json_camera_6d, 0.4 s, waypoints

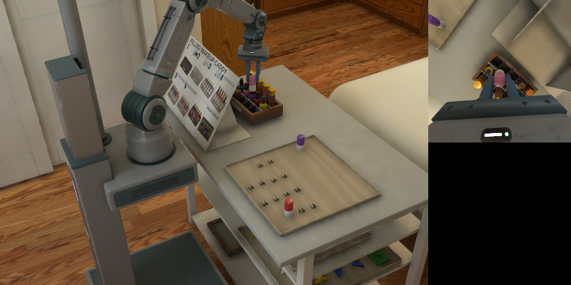R 147 -248 2003, 0 89 45, -96 -12 24, 25. Camera 1161, -5 -81 -59
{"arm": {"position": [0.147, -0.248, 2.003], "rotation": [-0.268, 0.433, -0.860, -0.963, -0.117, 0.242], "gripper": 0.025}}

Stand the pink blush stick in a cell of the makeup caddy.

{"arm": {"position": [0.114, -0.245, 2.058], "rotation": [-0.268, 0.435, -0.860, -0.964, -0.118, 0.240], "gripper": 0.015}}
